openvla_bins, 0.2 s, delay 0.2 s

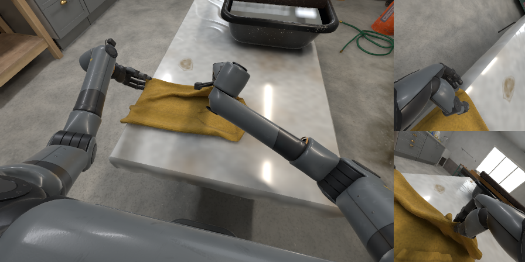R 75 -173 677, 0 31 95, 1 -95 31, 0, tips 15 37 124, 24 52 125, 6 52 126, -13 48 121. L -222 -229 799, 91 17 39, 39 2 -92, 46, tips 17 -16 123, 26 -78 124, 6 -78 125, -15 -78 121. Base. Head 12 57. Camera 1278, 0 -54 -84

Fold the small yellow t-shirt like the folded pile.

128 128 128 128 128 128 0 128 128 128 128 128 128 128 128 128 128 128 128 128 128 129 128 128 128 122 128 128 128 128 128 128 128 128 128 128 128 128 128 128 128 128 128
